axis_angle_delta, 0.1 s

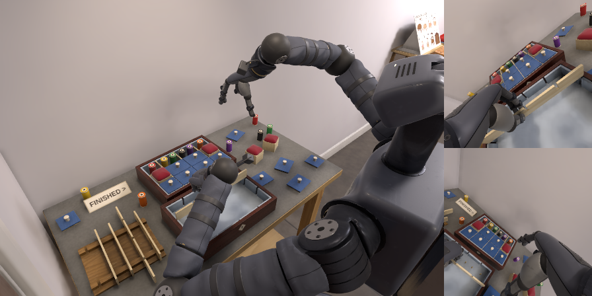R 509 -11 348, 0 0 -100, 100 0 0, 96, tips 15 -12 123, 23 106 124, 6 106 125, -10 40 66, -21 39 60. L 490 134 91, 3 -6 -100, -99 17 -3, 1, tips 15 -39 124, 23 -55 125, 6 -54 125, -10 -43 55, -22 -42 51. Base. Camera 11 584 776, 55 -58 -60, -73 -69 0

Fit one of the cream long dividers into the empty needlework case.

right position: 0.0 0.0 0.0; thumb: 0.0 0.0 0.0; index: 0.0 0.0 0.0; ring: 0.1 0.0 0.0; little: 0.0 0.0 0.0
left position: 0.0 0.3 0.0; gripper: 0.0; thumb: 0.1 -1.2 -0.4; index: -0.1 0.6 -0.2; middle: 0.0 0.6 -0.3; ring: 0.0 0.1 0.0; little: 0.1 0.0 0.1
base: 0.0 0.0 0.0
